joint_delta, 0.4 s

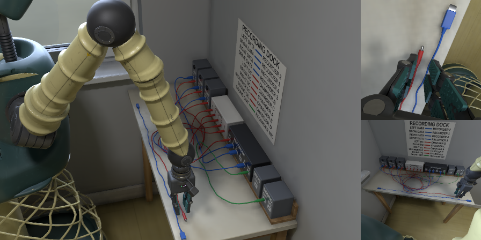R joints 155 25 -25 132 -35 -18 97, 472 -477 807, 0 0 -100, -99 12 0, 23. Torso joints 533. Base. Camera 77 -1418 1904, 31 75 -59, 92 -38 0

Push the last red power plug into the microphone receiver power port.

R496500500500500504500500 B500500500
